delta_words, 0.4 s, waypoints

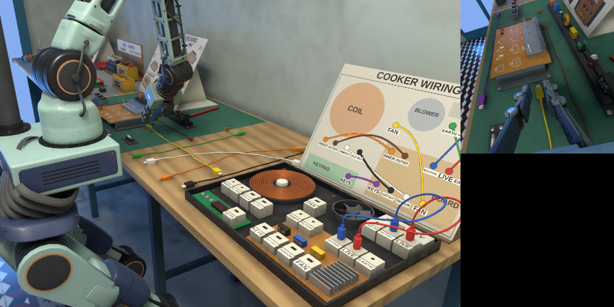R -267 407 1329, -43 65 63, 83 0 56, 25. Base. Camera 1257, 0 38 93, 100 0 0

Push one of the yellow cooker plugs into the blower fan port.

R left 3 down 26 away 1 tipaway 0 B500500500
